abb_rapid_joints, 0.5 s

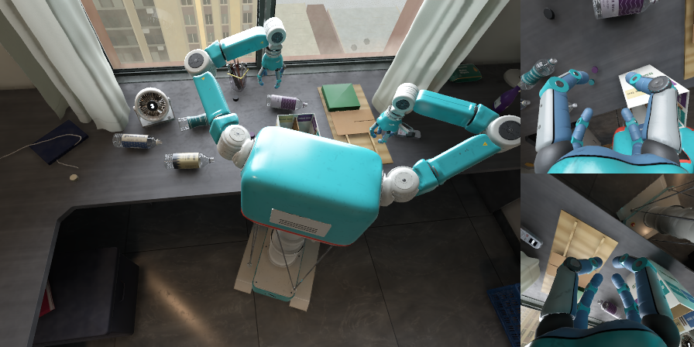R joints 109 78 -82 135 114 -83 -21, 317 -229 1036, 3 0 -100, -15 99 -1, 24, tips 0 -19 123, 19 0 123, 0 19 123, -18 0 123. L joints 90 64 -56 103 -74 107 18, 435 245 1081, 0 -1 -100, 71 -70 0, 70, tips 0 42 123, 42 0 123, 0 -41 123, -41 0 123. Torso joints 398. Base. Camera -488 64 1930, 49 10 -87, 27 -96 4
T_ROB_R: MoveAbsJ [109.5,77.9,-81.8,134.7,114.4,-83.3,-20.7], vmax, fine, tool0;
T_ROB_R: g_MoveTo 23.8;
T_ROB_R: Set_thumb [0.0,-18.6,123.2];
T_ROB_R: Set_index [19.0,0.0,123.0];
T_ROB_R: Set_middle [0.0,18.5,123.1];
T_ROB_R: Set_ring [-18.4,0.0,123.5];
T_ROB_L: MoveAbsJ [90.0,64.3,-55.5,103.3,-73.6,107.0,17.8], vmax, fine, tool0;
T_ROB_L: g_MoveTo 69.6;
T_ROB_L: Set_thumb [0.0,41.6,122.9];
T_ROB_L: Set_index [41.7,0.0,123.3];
T_ROB_L: Set_middle [0.0,-41.4,123.3];
T_ROB_L: Set_ring [-41.2,0.0,123.2];
Set_torso [397.8];
Set_base [0.0,0.0,0.0];

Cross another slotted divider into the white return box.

T_ROB_R: MoveAbsJ [106.5,66.7,-84.7,125.2,101.1,-82.3,-24.0], vmax, fine, tool0;
T_ROB_R: g_MoveTo 0.0;
T_ROB_R: Set_thumb [0.0,-8.3,120.3];
T_ROB_R: Set_index [6.8,0.0,119.1];
T_ROB_R: Set_middle [0.0,6.2,119.3];
T_ROB_R: Set_ring [-6.2,0.0,118.9];
T_ROB_L: MoveAbsJ [86.1,59.3,-55.9,102.7,-78.8,90.0,2.4], vmax, fine, tool0;
T_ROB_L: g_MoveTo 34.0;
T_ROB_L: Set_thumb [0.0,28.8,121.0];
T_ROB_L: Set_index [26.5,0.0,120.2];
T_ROB_L: Set_middle [0.0,-25.7,120.3];
T_ROB_L: Set_ring [-26.0,0.0,120.1];
Set_torso [397.0];
Set_base [-1.1,0.0,0.0];
